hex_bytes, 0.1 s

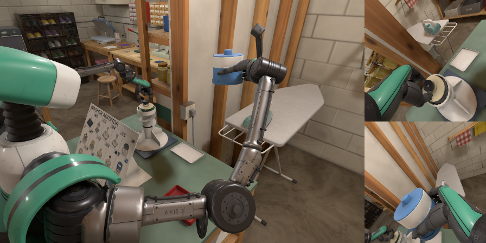R 172 215 728, -60 37 71, 76 1 64, 91, tips 15 -11 123, 20 95 126, 3 95 126, -13 93 122, -28 94 107. L -199 473 1043, -1 100 0, -90 -1 -44, 12, tips 18 -29 124, 14 -70 125, 6 -43 71, -10 -40 63, -21 -40 57. Base. Camera 738, 0 50 87, 100 0 0

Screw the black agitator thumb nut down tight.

80080080080080080034C8008008008008008008008008008008008008008008007FB7FC7FC7F8807A5DFFF8008008008008008008008008008008008007FE8007F2800800800
